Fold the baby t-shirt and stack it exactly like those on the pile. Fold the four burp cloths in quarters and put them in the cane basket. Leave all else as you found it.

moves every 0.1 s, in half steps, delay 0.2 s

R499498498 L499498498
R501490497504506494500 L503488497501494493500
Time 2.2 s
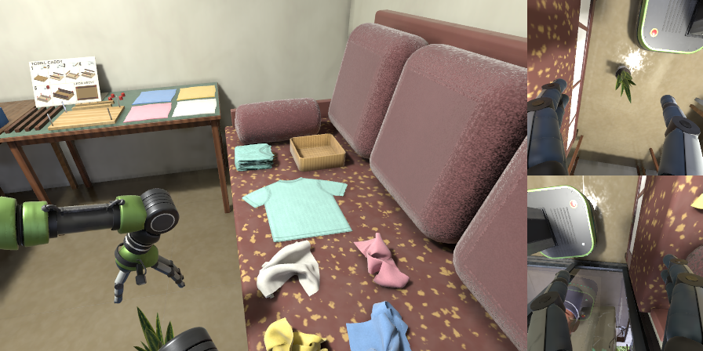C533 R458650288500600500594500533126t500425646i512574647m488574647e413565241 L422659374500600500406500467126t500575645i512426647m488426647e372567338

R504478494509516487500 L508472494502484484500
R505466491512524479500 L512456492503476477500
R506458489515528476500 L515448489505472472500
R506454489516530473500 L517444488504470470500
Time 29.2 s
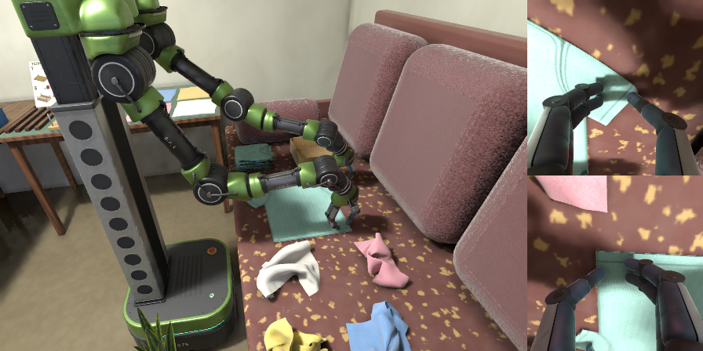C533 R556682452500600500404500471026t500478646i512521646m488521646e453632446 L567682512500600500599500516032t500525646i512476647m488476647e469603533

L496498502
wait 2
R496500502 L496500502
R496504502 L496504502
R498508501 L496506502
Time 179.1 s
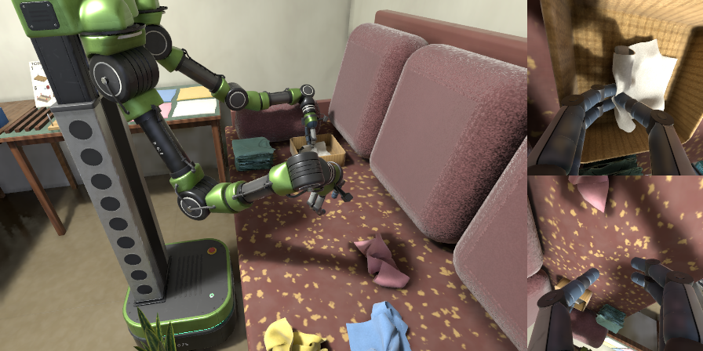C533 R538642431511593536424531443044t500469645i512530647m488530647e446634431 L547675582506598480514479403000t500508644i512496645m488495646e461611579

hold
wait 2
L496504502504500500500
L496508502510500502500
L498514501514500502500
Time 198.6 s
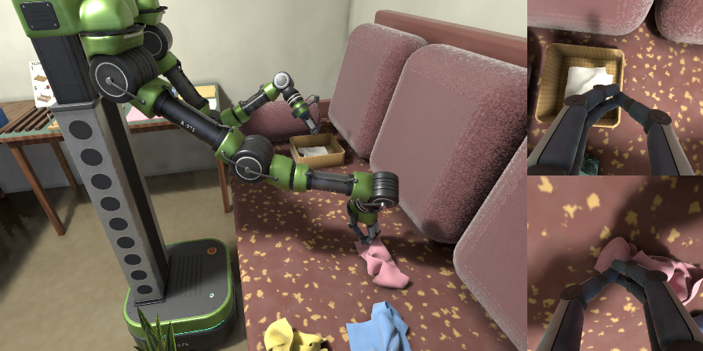C533 R568677428520598504567489427000t500492645i512507646m488506646e485604430 L546642551552585508515500401000t500506644i512497646m488498646e436633558

R495502502504502494500t500495500i500506500m500506500
R495502502506502493500t500499500i500501500
R496502502506502493500
R496508502
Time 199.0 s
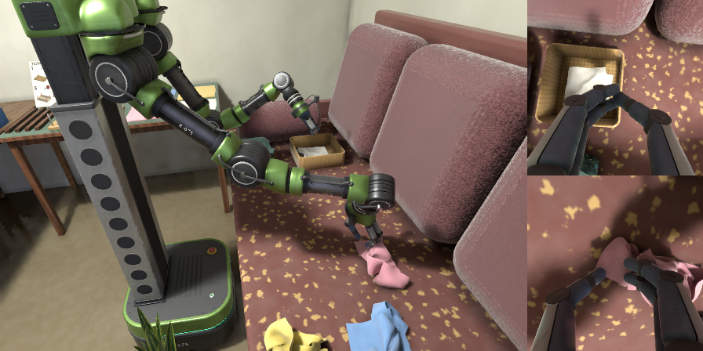C533 R568678428523597505566488426025t500478645i512521647m488520647e483608430 L546642551552585508515500401000t500506644i512498646m488498646e436633558

R498514501t500501500
R496520502i500499500m500499500
R496520502
R498518501
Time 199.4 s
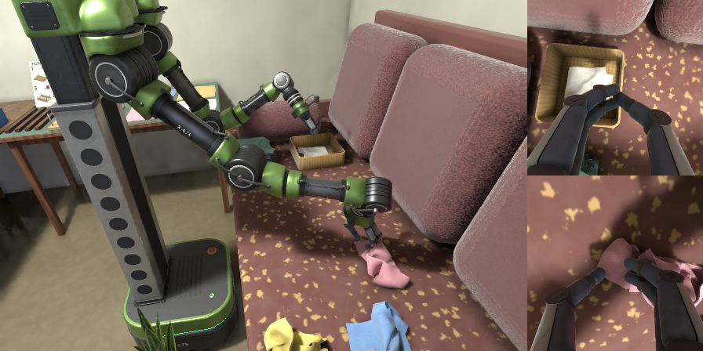C533 R568679428526596507565488425025t500478645i512520647m488520647e481609430 L546642551552585508515500401000t500506644i512498646m488498646e436633558

R498514501
R498512501
R496510502
hold
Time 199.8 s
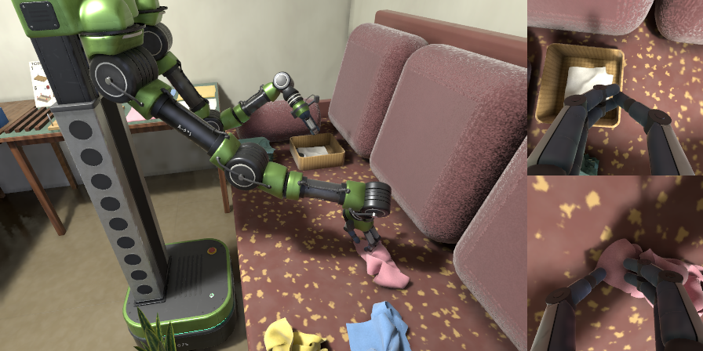C533 R568683428526596507565488425023t500479645i512520647m488519647e482607429 L546642551552585508515500401000t500506644i512498646m488498646e436633558

hold
Rt500500501
hold
hold
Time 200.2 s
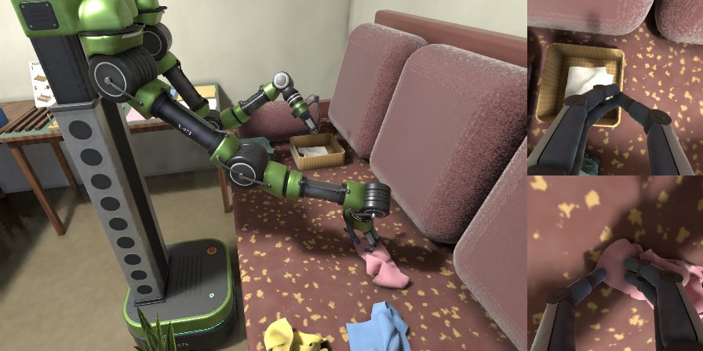C533 R568683428526596507565488425023t500480645i512520647m488519647e483607429 L545642551552585508515500401000t500506644i512497646m488498646e436633558

R496506500493502494500
R494504501489504490500
R494504501489504490500
R494504501
hold
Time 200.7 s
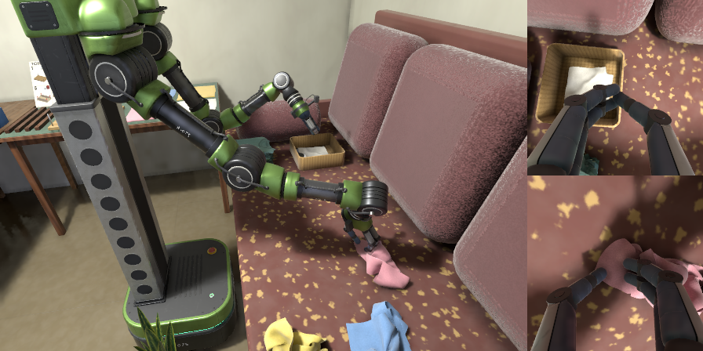C533 R568683428529596504564484425022t500480645i512520647m488519647e481610430 L545642551552585508515500401000t500506644i512497646m488498646e436633558

Rt500499501
R497504499497500499500
hold
hold
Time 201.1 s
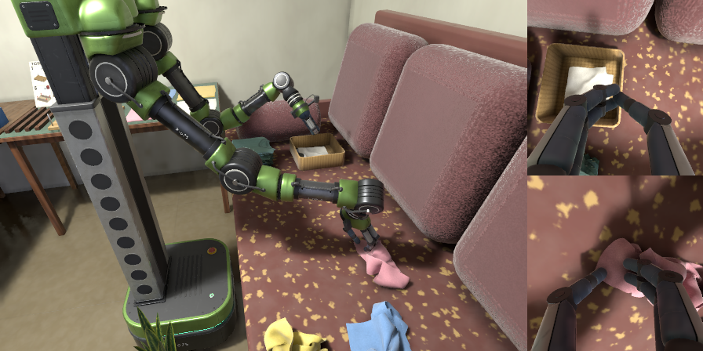C533 R568682428531595502563481425022t500480645i512520647m488519647e478613431 L546642551552585508515500401000t500506644i512498646m488498646e436633558

R499506498t500505500i500495500m500494500
R500506496
R502504495t500505500i500495500m500494500
R502502495t500504500i500495500m500494499
R502502495t500504501i500495500m500494500
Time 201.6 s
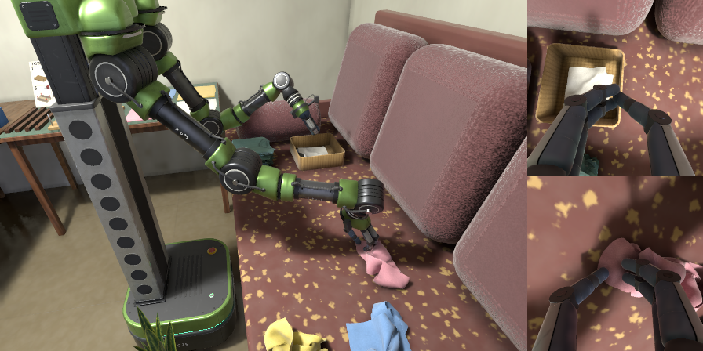C533 R568683428531595501563481425015t500484645i512516647m488516647e478613431 L546642551552585508515500401000t500506644i512497646m488498646e436633558

R502500495t500504501i500495500m500494500
R502500495t500504500i500495500m500495500
R502500495t500506500i500495500m500494500
R502500495t500506500i500495500m500494500
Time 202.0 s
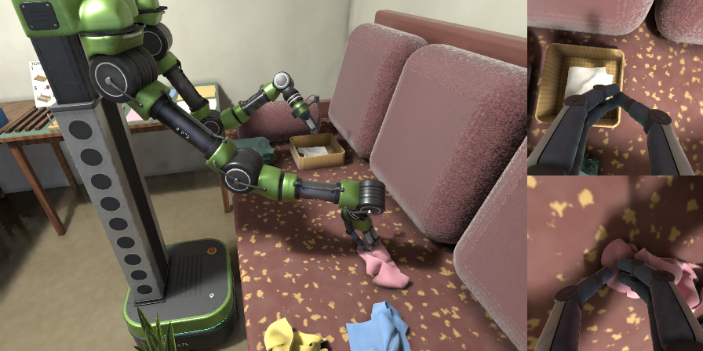C533 R569683427531595501563480425003t500489646i512510647m488509647e479612431 L546642551552585508515500401000t500506644i512498646m488498646e436633558

Rt500506500i500495500m500494500
R499502498t500506499i500494499m500494499
Rt500503499i500499500m500497499
Rt500513494i500492496m500489495
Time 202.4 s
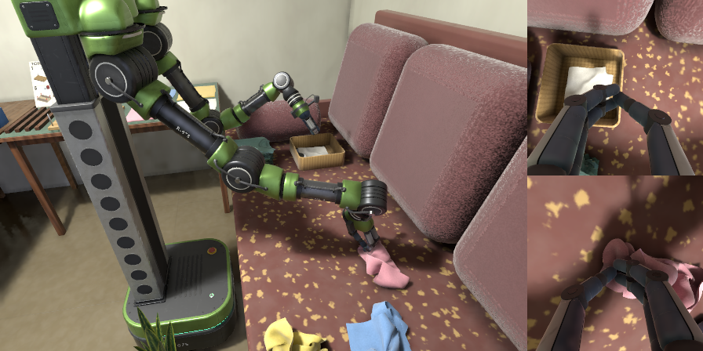C533 R570682426531595501563480425000t500494647i512505647m488505648e480611430 L546642551552585508515500401000t500506644i512498646m488498646e436633558

R497502499t500522487i500485492m500482491
R497494499t500528482i500480488m500477487
R496486502t500525484i500481490
R496478502
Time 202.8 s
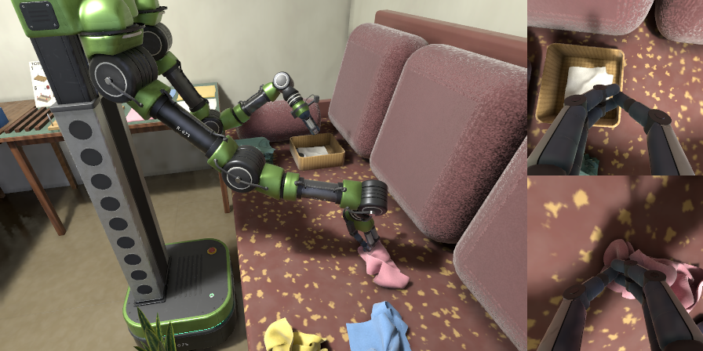C533 R570682426531595501563480425000t500498645i512502646m488503647e480610430 L546642551552585508515500401000t500506644i512497646m488498646e436633558

R496474502t500522486i500482490
R498472501m500481489
R498474501
R498480501
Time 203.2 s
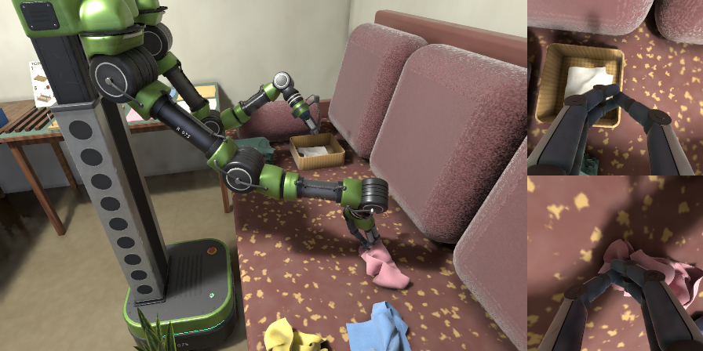C533 R570680426531595501563480425000t500500644i512502646m488501646e479611430 L546642551552585508515500401000t500506644i512497646m488498646e436633558

hold
Rt500521486
Rt500495502i500503501m500503501
hold
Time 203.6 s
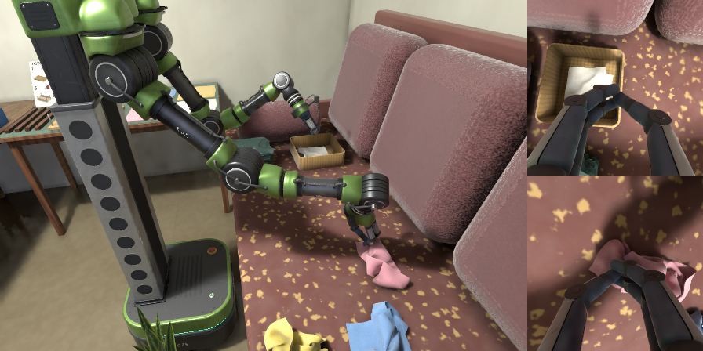C533 R570677426531595501563480425000t500500644i512501645m488501646e479612431 L546642551552585508515500401000t500506644i512498646m488498646e436633558

Ri500502501
Rt500503498i500496499m500497498
Ri500496499
Rt500502499i500498499m500498499
Rt500500499i500499499m500499499
Rt500498500i500501500m500501500
Rt500499500
Rt500501500i500499500m500499500
R498496501500502500500
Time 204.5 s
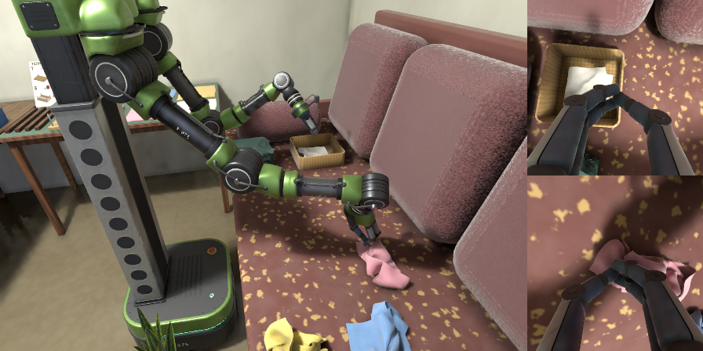C533 R570677426531595501563480425000t500496644i512503646m488504646e479612431 L546642551552585508515500401000t500506644i512498646m488498646e436633558

R499496503503512503500t500497500i500502500m500502500
R500494504504524505500t500490500i500509500m500509500
R501494506508534507500t500485501i500514501m500514501
R499492507508540507500t500487501i500513501m500513501
R499492507509542509500m500508500
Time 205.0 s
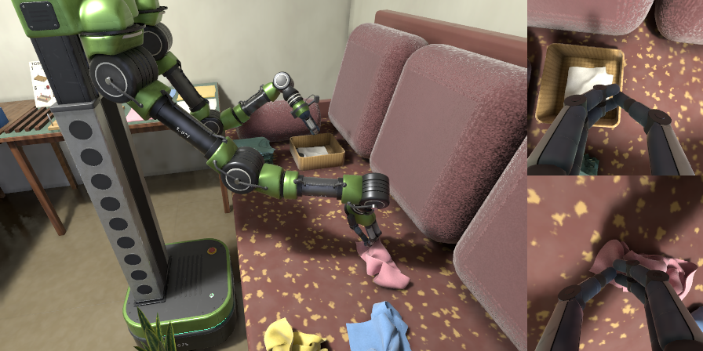C533 R570676426529596500555483418005t500488645i512510646m488510646e479611430 L546642551552585508515500401000t500506644i512498646m488498646e436633558

R499492507509542509500t500498500
R501492508509542509500i500501500m500501500
R501494506509542509500
R501494506509544509500
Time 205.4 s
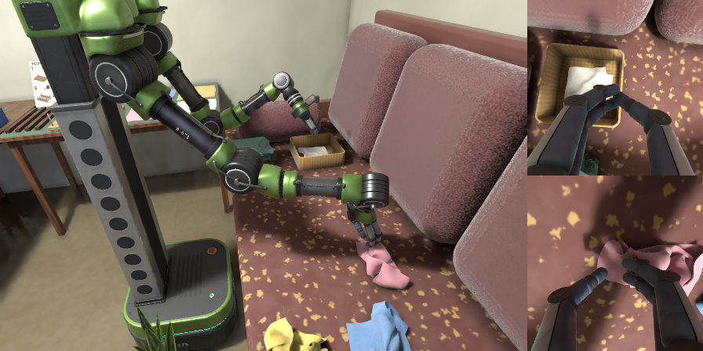C533 R570676427523597498535490407020t500481645i512518647m488518647e479612430 L546642551552585508515500401000t500506644i512497646m488498646e436633558

R499492507509542509500
R501492506508542507500
R501492508508542507500
R501494506508542507500
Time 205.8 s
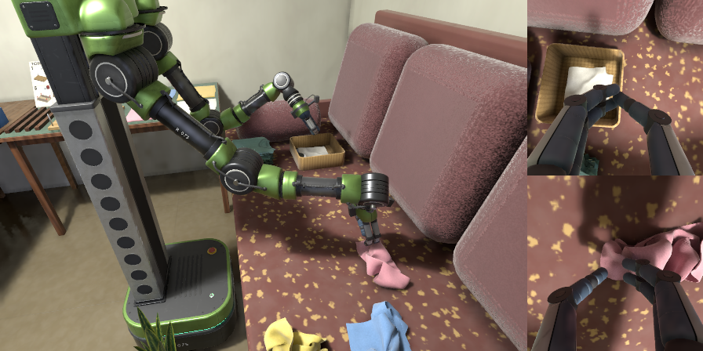C533 R570675428518598498512496401020t500481645i512518647m488518647e478613431 L546642551552585508515500401000t500506644i512498646m488498646e436633558

R501492506509542509500
R501492506509542509500
R501492506509542509500
R499494507509542509500
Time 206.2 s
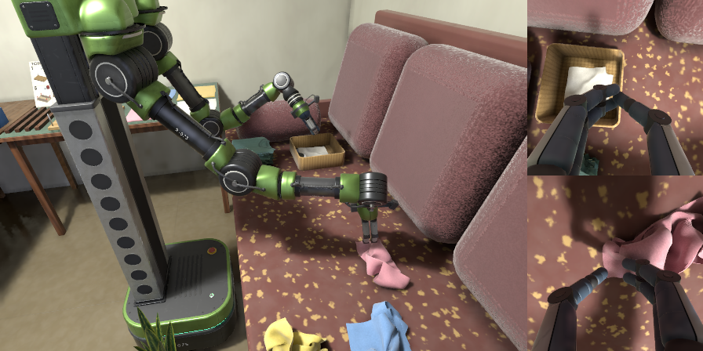C533 R571674429512599499489500401020t500481645i512518647m488518647e477613431 L546642551552585508515500401000t500506644i512497646m488498646e436633558

R499494507508542507500
R500496504505544506500
R500498504504546505500
R499500503503548503500
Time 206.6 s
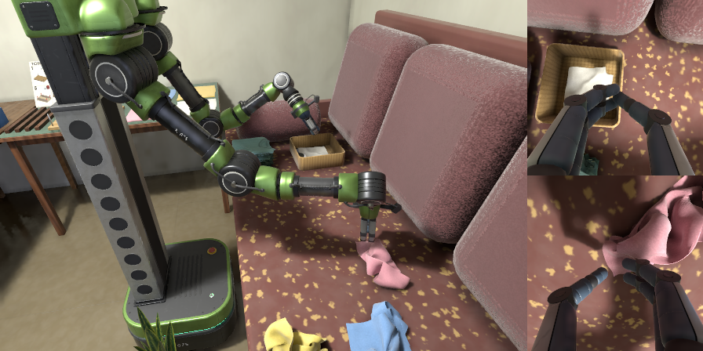C533 R571674430507600501465503406020t500481645i512518647m488518647e476615431 L546642551552585508515500401000t500506644i512497646m488498646e436633558

R499502503501548502500
R498502501501548502500
R498502501501548502500
R498502501501550502500
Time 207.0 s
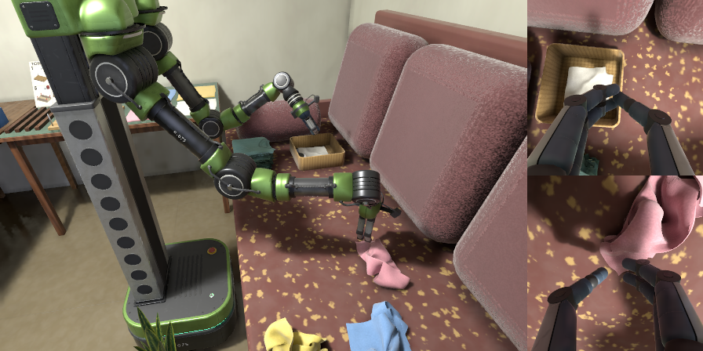C533 R571674430505600501444504417020t500481645i512518647m488518647e474617432 L546642551552585508515500401000t500506644i512498646m488498646e436633558

R498502501501550502500
R498502501501548502500
R498502501501548502500
R498502501501548502500
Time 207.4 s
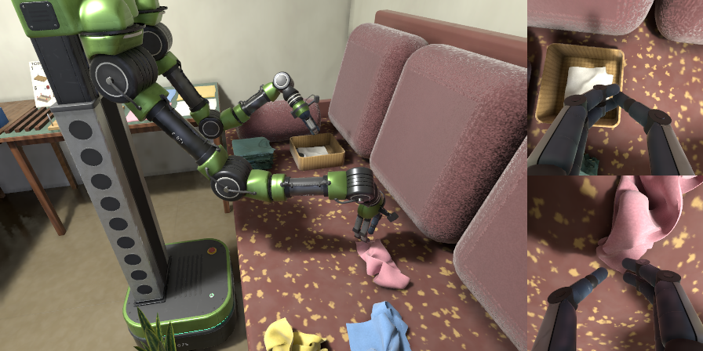C533 R571675430504600500421503438020t500481645i512518647m488518647e470621435 L546642551552585508515500401000t500506644i512497646m488498646e436633558

R498502501501548502500
R498504501501548502500
R498502501500548500500
R500502500500550500500
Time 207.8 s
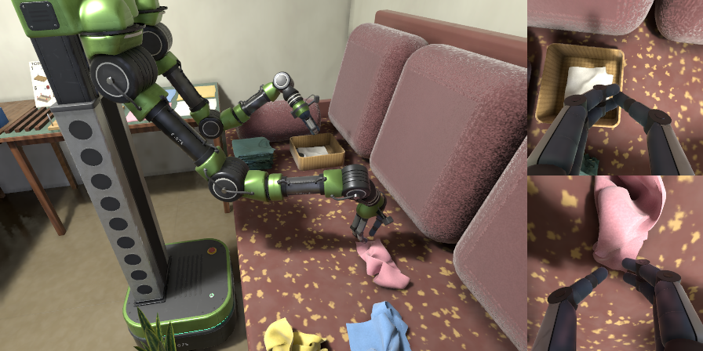C533 R571675430502600500409502458020t500481645i512518647m488518647e468622436 L546642551552585508515500401000t500506644i512497646m488498646e436633558

R498502501501548502500
R498502501501536502500
hold
hold
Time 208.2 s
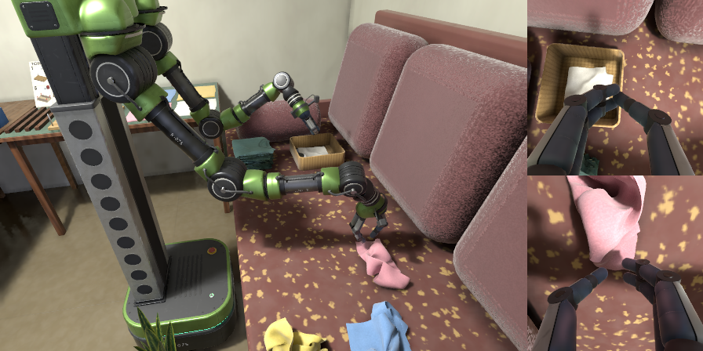C533 R571676430501600500401501487020t500481645i512518647m488518647e467623438 L546642551552585508515500401000t500506644i512497646m488498646e436633558

R498498501
hold
hold
R498508501
R496520502
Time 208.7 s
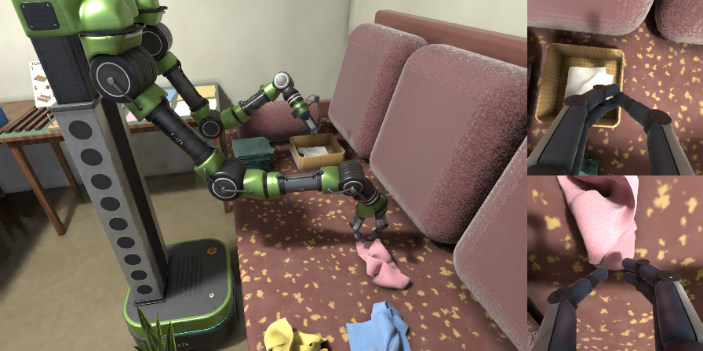C533 R571676430501600500401501490020t500481645i512518647m488518647e467624439 L546642551552585508515500401000t500506644i512498646m488498646e436633558

R496528502
R496530502
R498524501
R498518501
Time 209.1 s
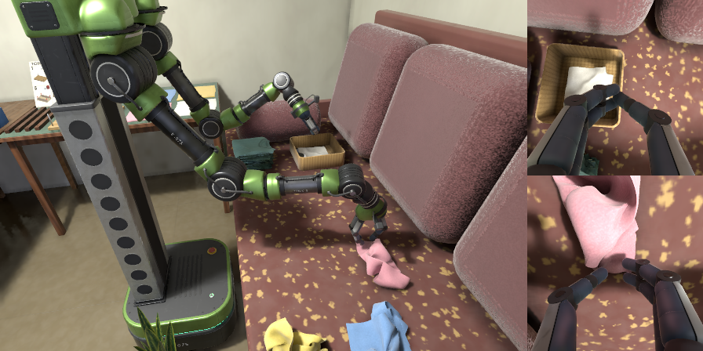C533 R571680430501600500401501490020t500481645i512518647m488518647e467624439 L546642551552585508515500401000t500506644i512498646m488498646e436633558

R498514501
R498510501
hold
R498504501
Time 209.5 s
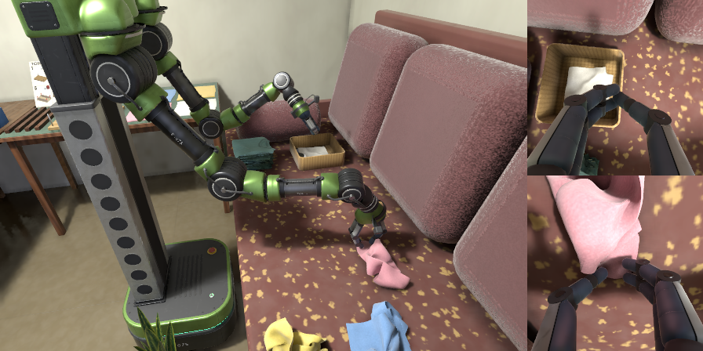C533 R571683430501600500401501490020t500481645i512518647m488518647e467624439 L546642551552585508515500401000t500506644i512498646m488498646e436633558

hold
Rt500500501
Rm500499500
Ri500499500
hold
Rt500505500i500494500m500494500
R498504501
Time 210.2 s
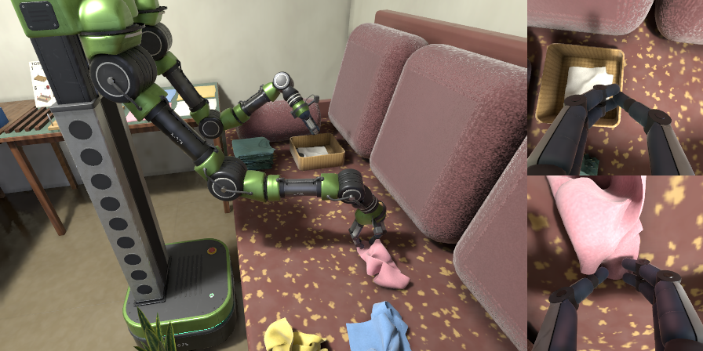C533 R571683430501600500401501490018t500482645i512518647m488517647e467623439 L546642551552585508515500401000t500506644i512497646m488498646e436633558

R501504502t500505500i500494500m500494500
R503504501t500505500i500494500m500494500
R504504500t500505500i500494500m500494500
R504504500t500505500i500494500m500494500
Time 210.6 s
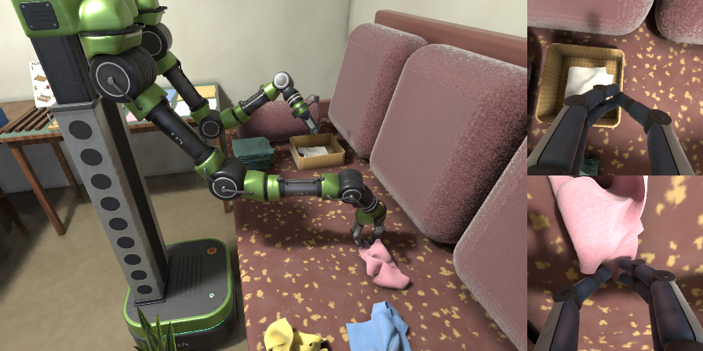C533 R572683430502600500401502490007t500487645i512512647m488511647e467623439 L546642551552585508515500401000t500506644i512498646m488498646e436633558

R505504502t500505500i500494499m500494499
R505504502t500505500i500493499m500494499
R505504502t500506500i500498499m500494500
Rt500507497i500492497m500493497
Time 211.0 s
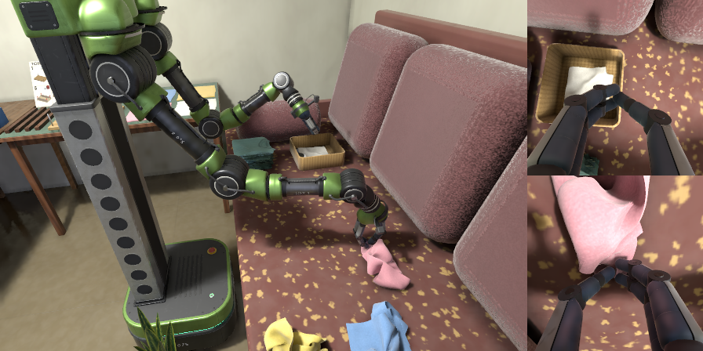C533 R573683431501600500401501490000t500492646i512509648m488506647e469622439 L545642551552585508515500401000t500506644i512498646m488498646e436633558

Rt500518490i500483492m500484492
Rt500526484i500475488m500477488
Rt500526484i500477488m500477488
Rm500478488
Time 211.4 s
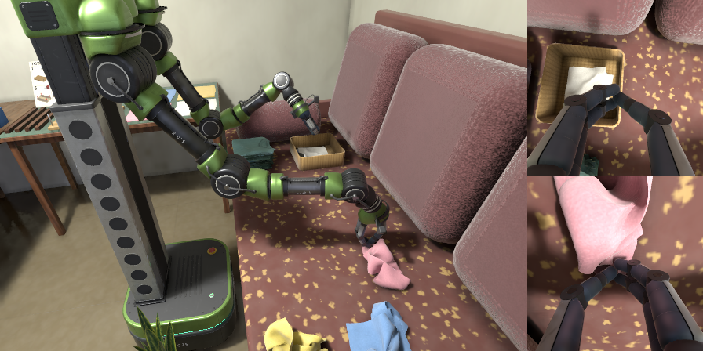C533 R574683431501600500401501490000t500494645i512507647m488504647e469621439 L546642551552585508515500401000t500506644i512498646m488498646e436633558

R497500499
R497488499
R498476501
R498466501
R498464501
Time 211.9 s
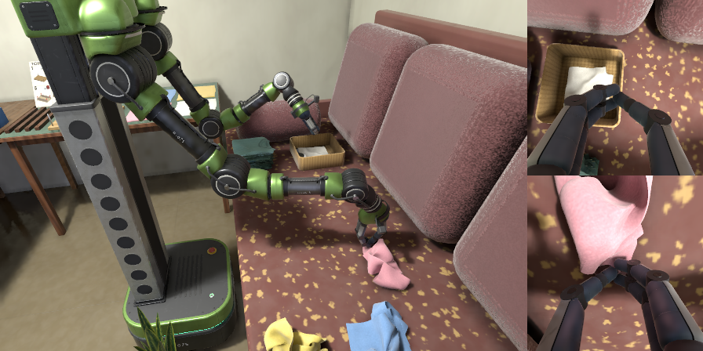C533 R574683431501600500401501490000t500495645i512507647m488503647e469622439 L546642551552585508515500401000t500506644i512497646m488498646e436633558

R496474502
hold
R498494501
hold
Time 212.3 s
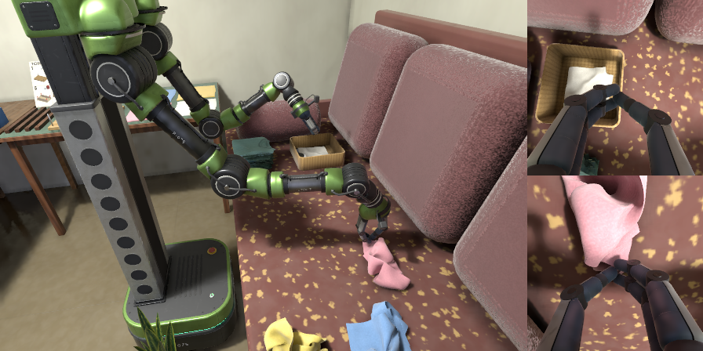C533 R574678431501600500401501490000t500495645i512507647m488503647e469622439 L546642551552585508515500401000t500506644i512497646m488498646e436633558

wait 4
R500498500
hold
hold
hold
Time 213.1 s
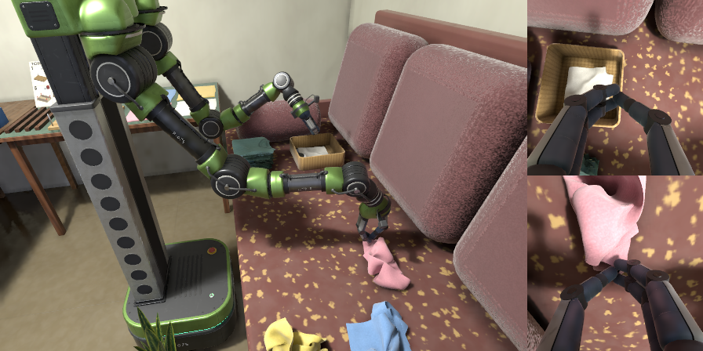C533 R574678431501600500401501490000t500495645i512507647m488503647e469622439 L546642551552585508515500401000t500506644i512497646m488498646e436633558

R496478500500498496500
R494458501501496493500
R493442499502494490500
R493436499502494490500
R493434499501494488500
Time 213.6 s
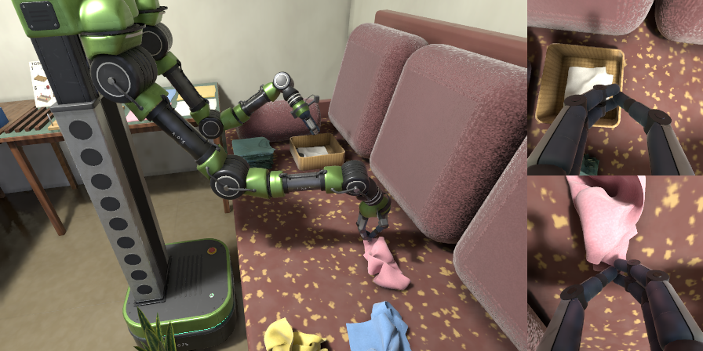C533 R573674431503600500401503489000t500495645i512507647m488503647e468623439 L546642551552585508515500401000t500506644i512498646m488498646e436633558

R492434501501492488500
R491432504501488487500
R490426507499484483500
R486424508498480481500
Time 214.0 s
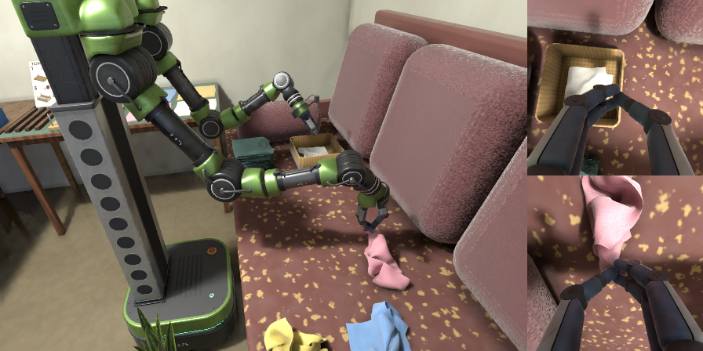C533 R573664431510600502402510485000t500495645i512507647m488503647e465625438 L546642551552585508515500401000t500506644i512497646m488498646e436633558

R485422511499478478500
R487422510499478478500
R487422510499478478500
R487422510499476478500
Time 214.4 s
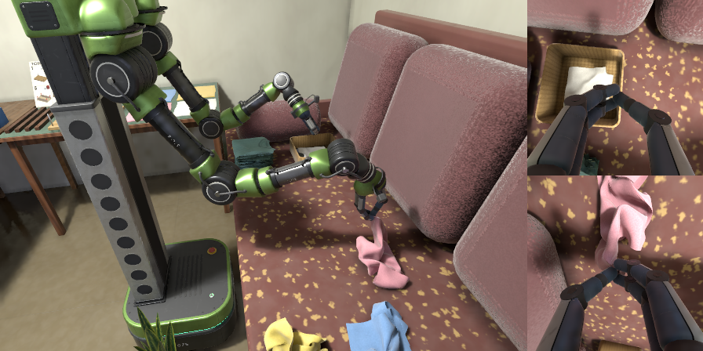C533 R572653432519598502405519476000t500495645i512507647m488503647e462627438 L546642551552585508515500401000t500506644i512497646m488498646e436633558

R487422510496476477500
R484426514494474476500
R484428518490472474500
R484430523487470471500
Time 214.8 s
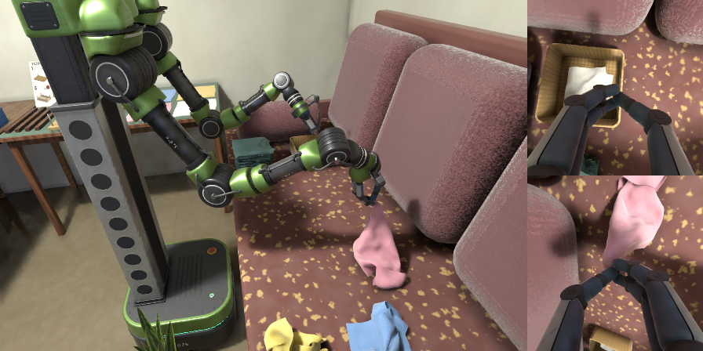C533 R570639433532595504413531462000t500495645i512507647m488503647e459629437 L546642551552585508515500401000t500506644i512497646m488498646e436633558

R487430524487468471500
R487432524487468471500
R487432524487468471500
R485432524485468472500
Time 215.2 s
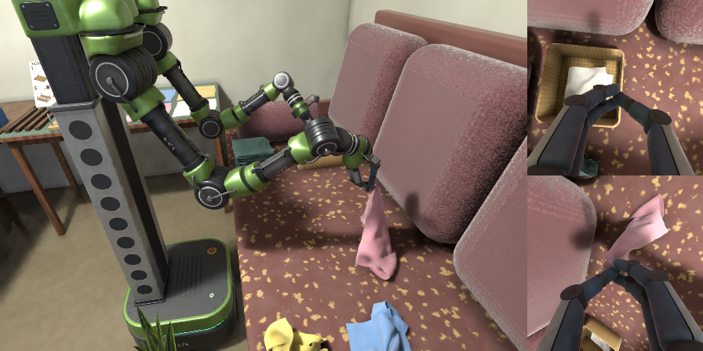C533 R568629436544590504424540448000t500495645i512507647m488503647e457630438 L546642551552585508515500401000t500506644i512497646m488498646e436633558

R485432524484466470500
R485432524484466470500
R487432524484468470500
R485436529483470473500
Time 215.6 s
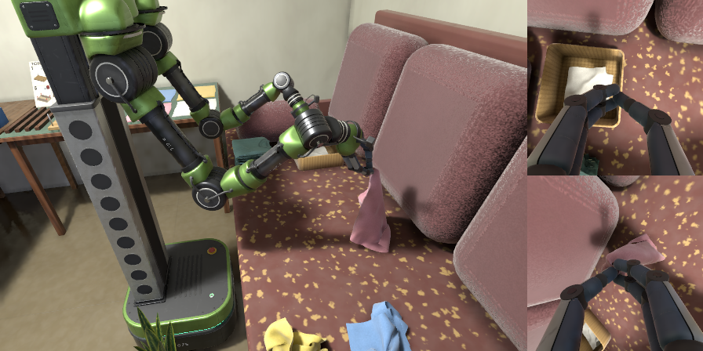C533 R566617441559581507445546430000t500495645i512507647m488503647e455631437 L546642551552585508515500401000t500506644i512497646m488498646e436633558

R483438536481472473500
R481440541478472475500
R480442544475474474500
R481442546475474474500
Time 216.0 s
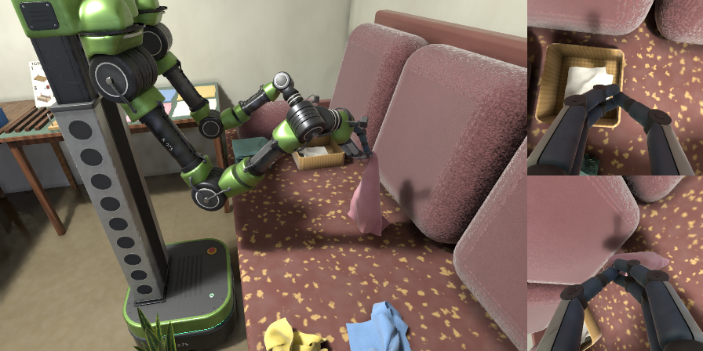C533 R564607446569572510465545418000t500495645i512507647m488503647e455631438 L546642551552585508515500401000t500506644i512497646m488498646e436633558

R481442546475474474500
R483442545475474474500
R483444545475474474500
R484454542478478479500
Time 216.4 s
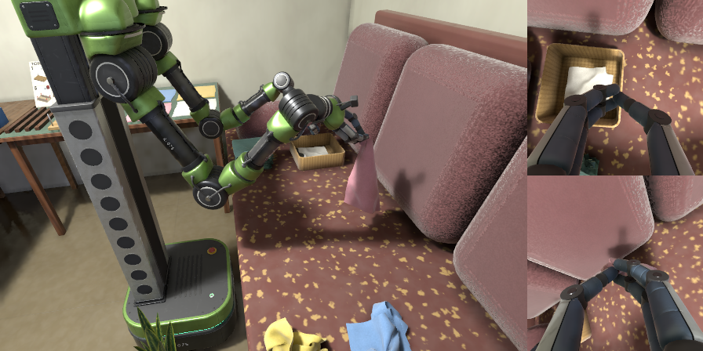C533 R562597453577563511483536408000t500495645i512507647m488503647e456630439 L546642551552585508515500401000t500506644i512497646m488498646e436633558

R483464541482484484500
R483474541483486488500
R485478540483488488500
R485478540483488488500
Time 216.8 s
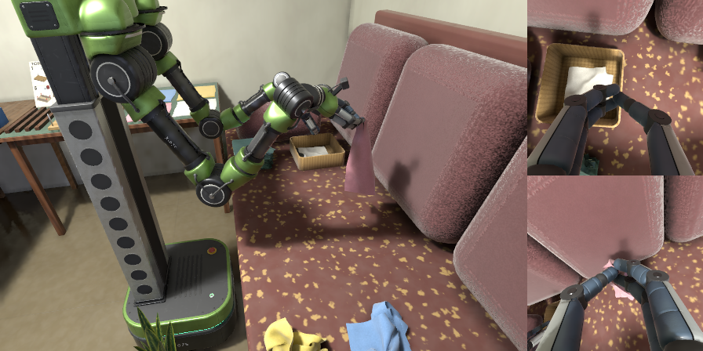C533 R560590460583555513498526403000t500495645i512507647m488503647e458630441 L546642551552585508515500401000t500506644i512497646m488498646e436633558

R487480539484490490500
R489484529
R492490517494496496500
hold
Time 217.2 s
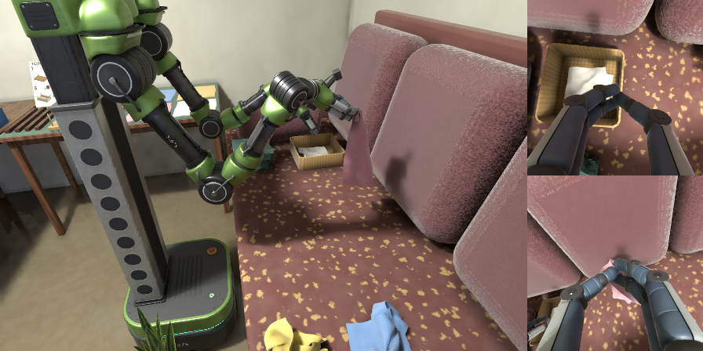C533 R558587466585551513505517402000t500495645i512507647m488503647e458629444 L546642551552585508515500401000t500506644i512497646m488498646e436633558

hold
hold
hold
hold
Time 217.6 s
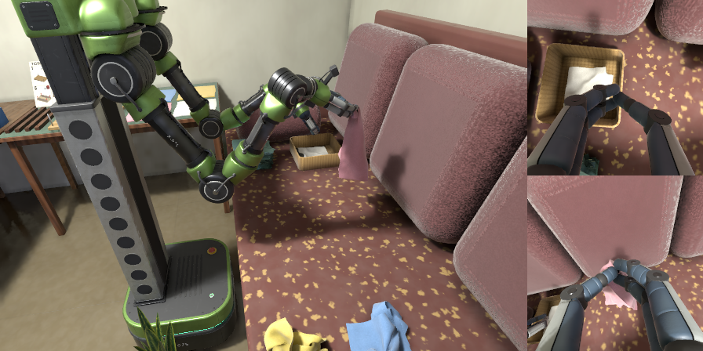C533 R558586467585550513506515401000t500495645i512507647m488503647e458629444 L546642551552585508515500401000t500506644i512497646m488498646e436633558

Rt500524485
hold
hold
hold
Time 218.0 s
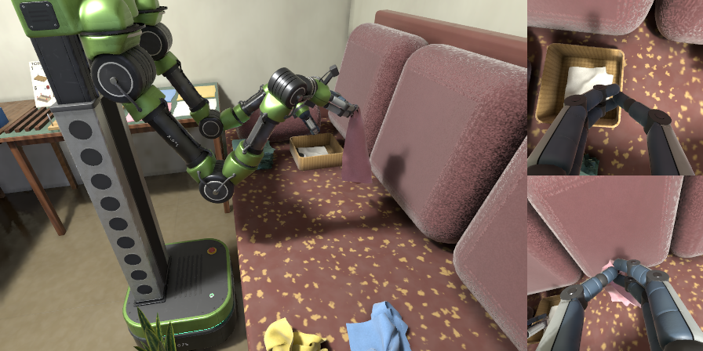C533 R558586467585550513507515401000t500495645i512507647m488503647e458629444 L546642551552585508515500401000t500506644i512497646m488498646e436633558

hold
hold
hold
hold
